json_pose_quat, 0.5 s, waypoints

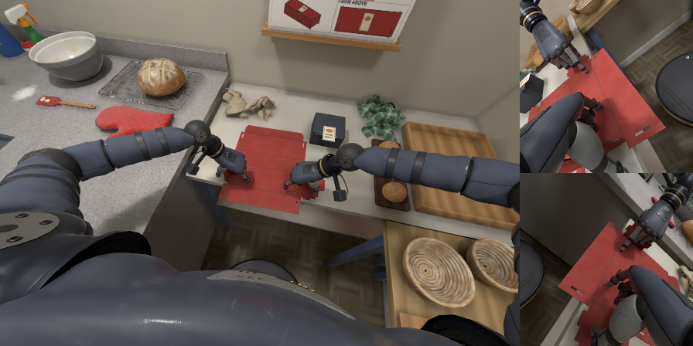R 434 -50 23, 1 -6 -100, -4 100 -6, 47, tips 15 7 119, 15 94 125, 6 43 75, -10 40 66, -22 39 60. L 427 185 17, 0 9 -100, -3 100 9, 71, tips 15 12 123, 15 -105 124, 6 -44 74, -10 -40 66, -21 -39 59. Base. Camera 114 16 636, 50 12 -86, 23 -97 0
{"right": {"position": [0.434, -0.050, 0.023], "rotation": [0.005, -0.018, 0.999, -0.029], "gripper": 0.047, "thumb": [0.015, 0.007, 0.119], "index": [0.015, 0.094, 0.125], "middle": [0.006, 0.043, 0.075], "ring": [-0.010, 0.040, 0.066], "little": [-0.022, 0.039, 0.060]}, "left": {"position": [0.427, 0.185, 0.017], "rotation": [0.000, -0.015, 0.999, 0.045], "gripper": 0.071, "thumb": [0.015, 0.012, 0.123], "index": [0.015, -0.105, 0.124], "middle": [0.006, -0.044, 0.074], "ring": [-0.010, -0.040, 0.066], "little": [-0.021, -0.039, 0.059]}, "base": [0.000, 0.000, 0.000]}

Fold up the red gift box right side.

{"right": {"position": [0.436, -0.069, 0.022], "rotation": [0.004, -0.018, 0.999, 0.047], "gripper": 0.034, "thumb": [0.015, 0.015, 0.113], "index": [0.015, 0.082, 0.118], "middle": [0.006, 0.043, 0.074], "ring": [-0.010, 0.040, 0.065], "little": [-0.021, 0.039, 0.059]}, "left": {"position": [0.427, 0.185, 0.012], "rotation": [-0.001, -0.015, 0.998, 0.054], "thumb": [0.015, 0.013, 0.123], "index": [0.016, -0.107, 0.123], "middle": [0.006, -0.044, 0.075], "ring": [-0.010, -0.041, 0.066]}}
